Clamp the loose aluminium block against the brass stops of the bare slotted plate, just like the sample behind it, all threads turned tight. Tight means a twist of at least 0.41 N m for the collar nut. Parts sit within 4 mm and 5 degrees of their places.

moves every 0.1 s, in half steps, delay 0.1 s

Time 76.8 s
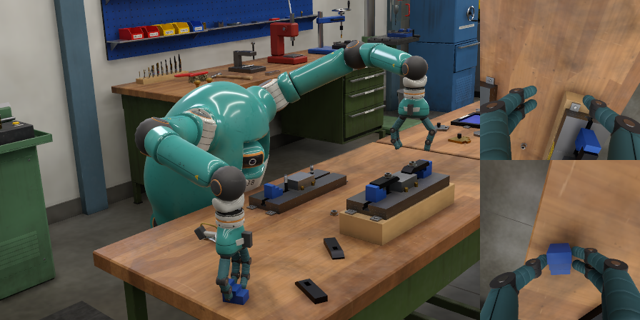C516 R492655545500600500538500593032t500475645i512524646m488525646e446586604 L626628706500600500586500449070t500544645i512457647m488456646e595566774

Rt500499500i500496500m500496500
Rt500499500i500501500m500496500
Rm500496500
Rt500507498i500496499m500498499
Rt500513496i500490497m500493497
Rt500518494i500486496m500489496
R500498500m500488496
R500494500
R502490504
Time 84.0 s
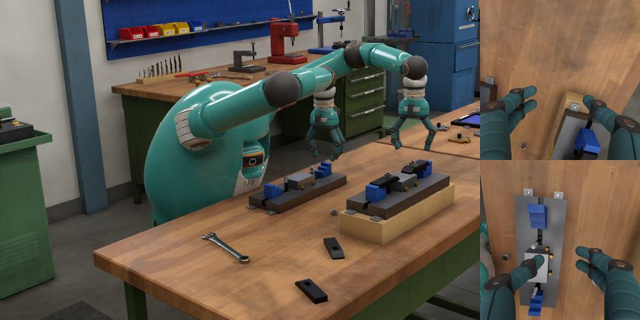C516 R557631698501600502585500447047t500467645i512532647m488532646e521569634 L626628706500600500586500449070t500544645i512457647m488456646e595566774

R489502374498476502500
R489500378498474502500e427514431
R489500378498474502500
R489500378498476500500
R489502376498476500500
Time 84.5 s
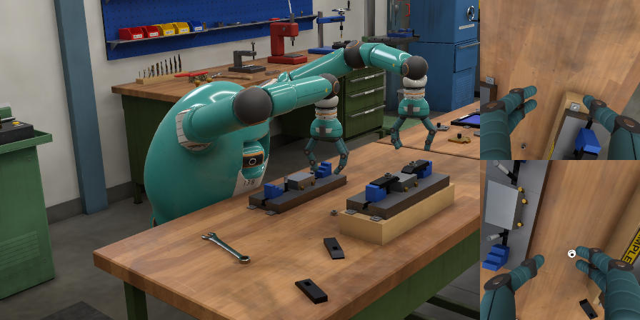C516 R555631665501600502595500467047t500467645i512532647m488532646e501574615 L626628706500600500586500449070t500544645i512457647m488456646e595566774

R489500376498476500500
R489500378498474502500
R489500378500474502500e440510476
R489500376500476500500e442508480
R489504376498476500500e453508485
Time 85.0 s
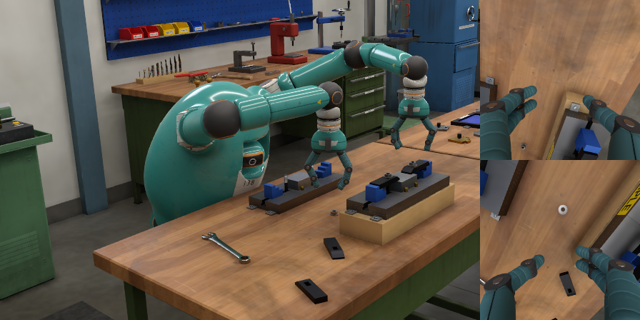C516 R553631635500600502599500487047t500467645i512532647m488532646e484579606 L626628706500600500586500449070t500544645i512457647m488456646e595566774

R489516378498474500500
R490534380498474500500
R491552394498478500500
R490564412498482500500
R494554446498488500500
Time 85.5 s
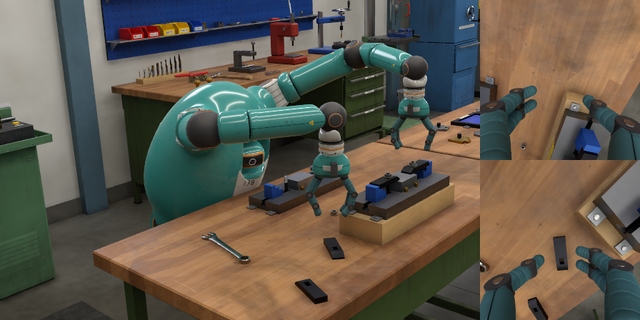C516 R550643604500600501600500509047t500467645i512532647m488532646e476585603 L626628706500600500586500449070t500544645i512457647m488456646e595566774

R498534476
R502516494
hold
hold
hold
hold
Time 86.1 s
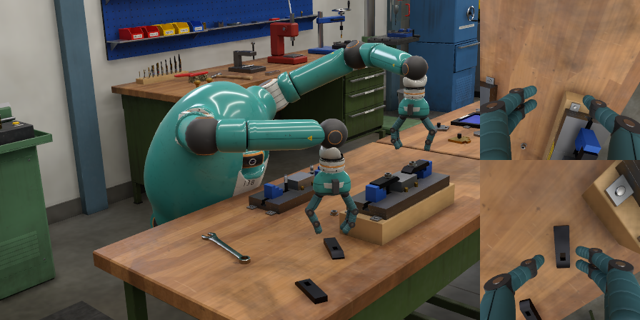C516 R550646602500600500600500510047t500467645i512532647m488532646e476586603 L626628706500600500586500449070t500544645i512457647m488456646e595566774

R504504500
R506512502
R506524502
R504534500
R500538500e502508498
R500538500e500504498
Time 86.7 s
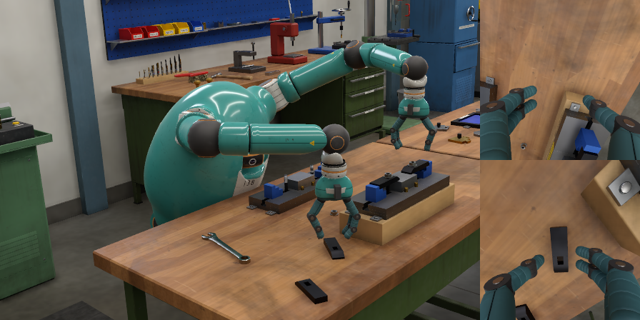C516 R552652602500600500600500510047t500467645i512532647m488532646e477589603 L626628706500600500586500449070t500544645i512457647m488456646e595566774

R500528500
R500518500
hold
hold
hold
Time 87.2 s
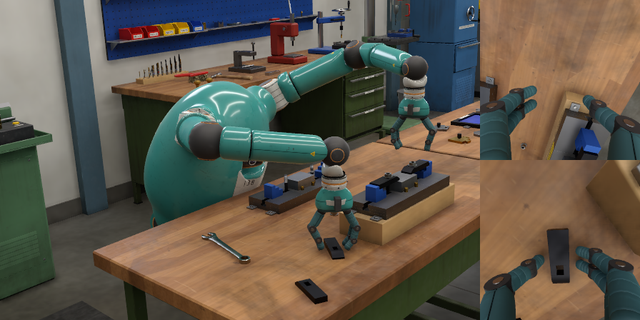C516 R552657602500600500600500510047t500467645i512532647m488532646e478590603 L626628706500600500586500449070t500544645i512457647m488456646e595566774

Rt500505500i500495500m500495500
hold
Rt500505500i500495500
Rt500505500i500495500m500495500
Rt500505500i500495500m500495500
Rt500505500i500495500
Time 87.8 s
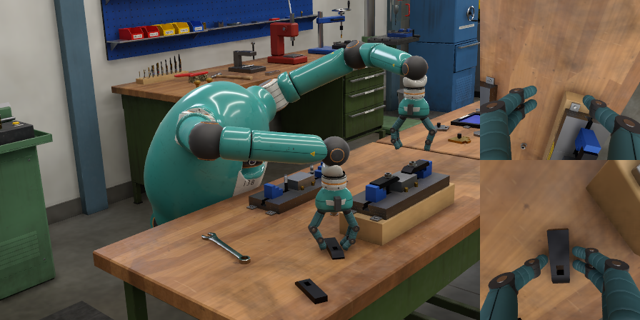C516 R552657602500600500600500510033t500475645i512525647m488525646e478590603 L626628706500600500586500449070t500544645i512457647m488456646e595566774

Rt500505500i500495500m500496500
Rt500501500i500495500m500496500
Ri500495500m500496500
Rt500499500i500500499m500499500
Rt500508498i500496498m500497499
Rt500515496i500491497m500493498
Rt500519493i500487496m500489496
hold
Ri500486496m500488496
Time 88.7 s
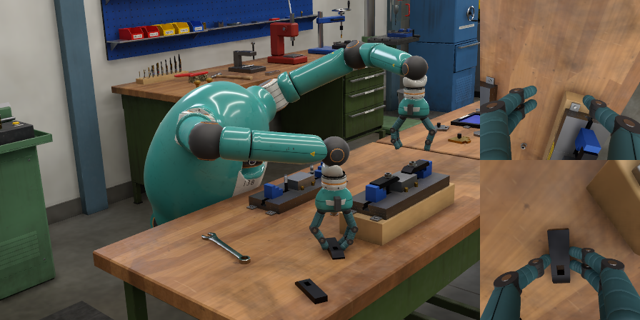C516 R552657602500600500600500510025t500479645i512521646m488521646e478590603 L626628706500600500586500449070t500544645i512457647m488456646e595566774

R500496500t500516494
R500488500
R500480500
R500464500
R502442500
R502426500
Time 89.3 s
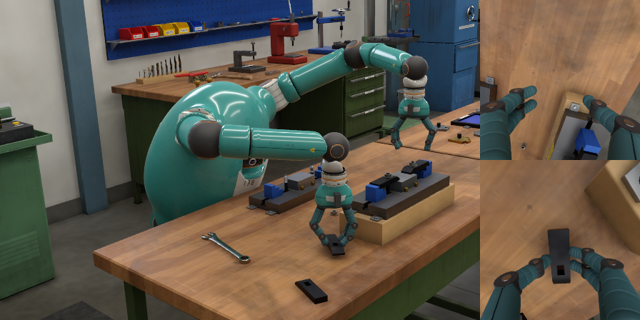C516 R552650602500600500600500510025t500479645i512521647m488521646e477587603 L626628706500600500586500449070t500544645i512457647m488456646e595566774

R500422504
R499422520500504500500
R501422546500510500500
R503434578500516500500e507468510
R504450608500522500500e515470511
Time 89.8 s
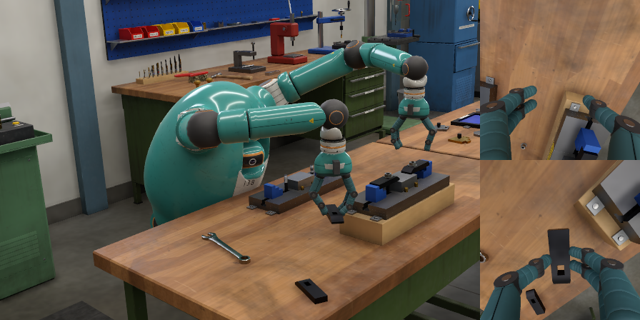C516 R552632609500600500600500505025t500479645i512521647m488521646e478580605 L626628706500600500586500449070t500544645i512457647m488456646e595566774

R503470622500526500500e521478511
R503486626500528500500e531482512
R503496626500528500500e541484515
R503498628502528500500e547484519
R503500628502528500500e556484524
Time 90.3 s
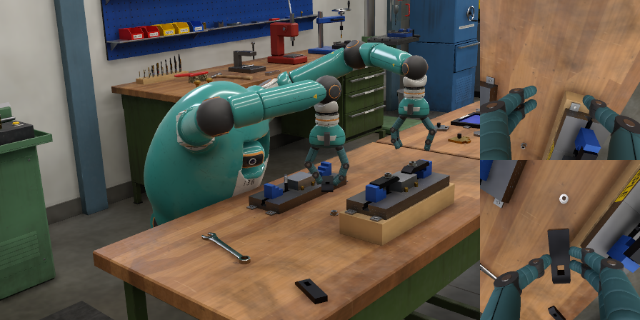C516 R552627642500600499598500481025t500479645i512521647m488521646e487575609 L626628706500600500586500449070t500544645i512457647m488456646e595566774

R503496628500528500500e564480532
R503498626500526500500e571480539
R503498626502528500500e571476547
R501498628502528500500
R503498628500528498500
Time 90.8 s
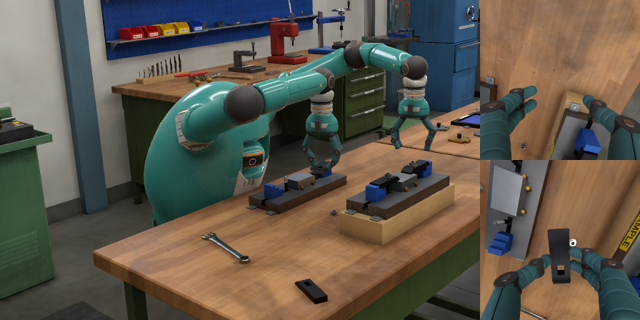C516 R552626676500600500590500457025t500479645i512521647m488521646e506569620 L626628706500600500586500449070t500544645i512457647m488456646e595566774

R503502628500528498500
R503510626502528500500e572478585
R500522620502526500500e566486586
R502532612502524500500e560494586
R502532588502520498500
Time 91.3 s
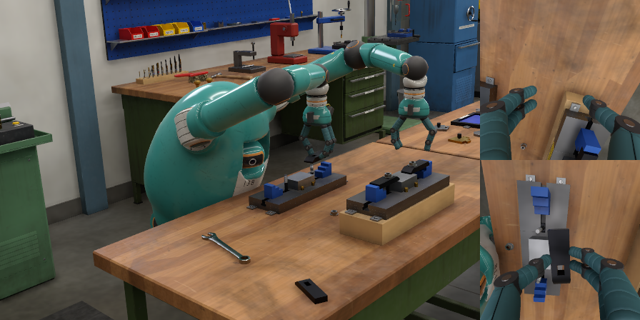C516 R551630709499600500577500437025t500479645i512521647m488521646e525565643 L626628706500600500586500449070t500544645i512457647m488456646e595566774

R500526556500514498500
R500514526
R501504508502502500500
R500500500
hold
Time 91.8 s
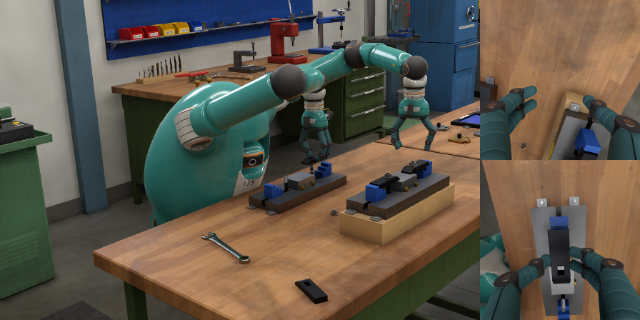C516 R552635720500600500571500430025t500479645i512521647m488521646e529565650 L626628706500600500586500449070t500544645i512457647m488456646e595566774

hold
R498504500
R498510500502498498500
R498518500
R498522498
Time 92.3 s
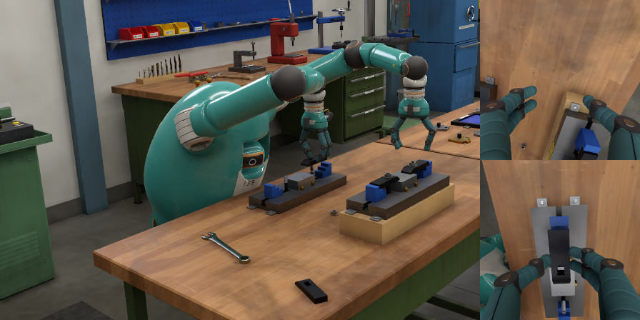C516 R551637720501600501572500431025t500479645i512521647m488521646e529567649 L626628706500600500586500449070t500544645i512457647m488456646e595566774

R498520500
R500516500
R502514502
R502512502
R502506502
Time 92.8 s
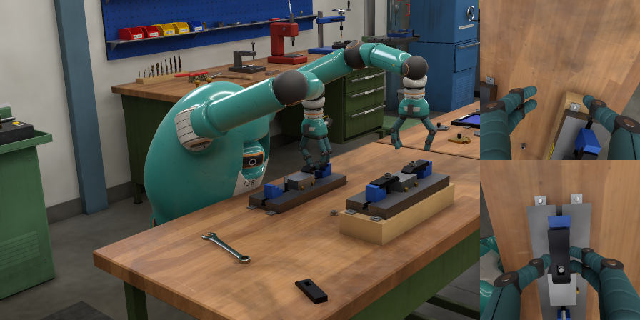C516 R551642720501600501572500431025t500479645i512521647m488521646e530569649 L626628706500600500586500449070t500544645i512457647m488456646e595566774

hold
hold
Rt500512496i500489497m500490497 Lt500495500i500504500m500504500
Rt500504499i500496499m500497499 Lt500488500i500512500m500512500
R500498500t500499500i500501500m500501500 Lt500488500m500512500
Rt500498500i500502500m500502500 Lt500488500i500512500m500512500
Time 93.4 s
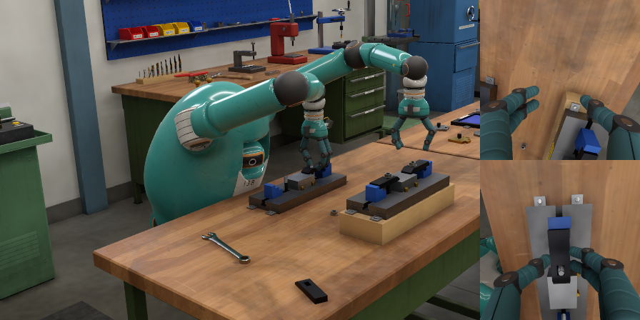C516 R551642720501600501572500431028t500477646i512522647m488522646e531569649 L626628706500600500586500449050t500533645i512467647m488466647e595566774

R500492500t500497500i500503500m500503500 Lt500498500i500502500m500502500
R500486500t500496500i500504500m500504500 Lt500491498i500507498m500507499
R500476500t500490500i500509500m500509500 Lt500499500i500501500m500501500
R500470498t500492500 Lt500491498i500508499m500507499
R499472488500498500500 Lt500500501i500502501m500502501
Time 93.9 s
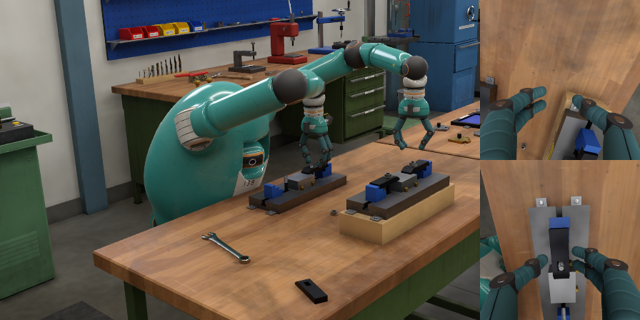C516 R551637720501600501572500431045t500468646i512530647m488531647e529567649 L626628706500600500586500449035t500525644i512473646m488473646e595566774

R496482472500494500500 Lt500495499i500504499m500505499
R492492438500488500500e468498448 Lt500503501i500499500m500500501
R487498407500482500500e450506421 Lt500502501
R486500383500478500500e433514404 Li500499501
R483502373498476502500e423522403
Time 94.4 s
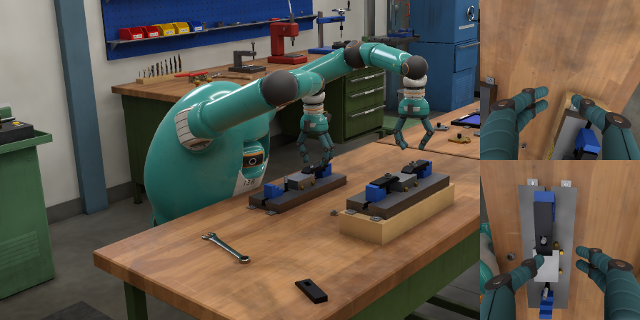C516 R549635698501600502582500442048t500467646i512532647m488532647e519568633 L626628706500600500586500449036t500527646i512474647m488474647e595566774

R483502369498476502500e413522410
R481506371498476502500e406524416
R483508369500474500500e401522429
R483512369500474500500
R483512371498474500500
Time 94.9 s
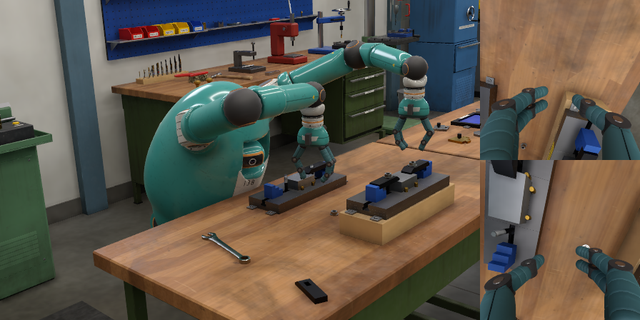C516 R545637663501600502593500462048t500467646i512532647m488532647e493574611 L626628706500600500586500449036t500527646i512474647m488474647e595566774

R483514371498474502500
R483512373498476502500
R483514371498476500500
R481514371498474500500
R481514371498474500500e441510492
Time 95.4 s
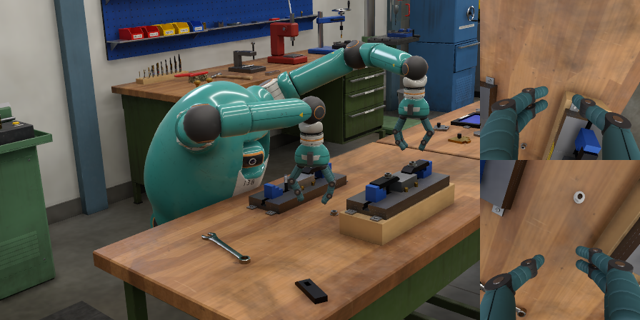C516 R541641628500600501599500484048t500467646i512532647m488532647e472580604 L626628706500600500586500449036t500527646i512474647m488474647e595566774

R483512371498474500500e452506495
R483512373500474500500e464508497
R483514371500474500500e476508498
R483516371498474502500e488508499
R483512373498474500500
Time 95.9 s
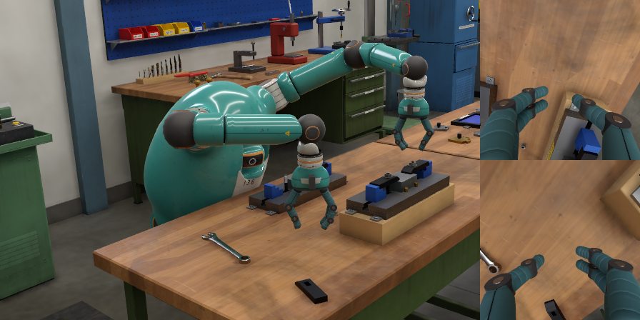C516 R537644594500600501600500507048t500467646i512532647m488532647e463582603 L626628706500600500586500449036t500527646i512474647m488474647e595566774

R483512373498474500500
R483514371498474500500
R485514375498476500500
R485512377500476500500
R486512389500476500500
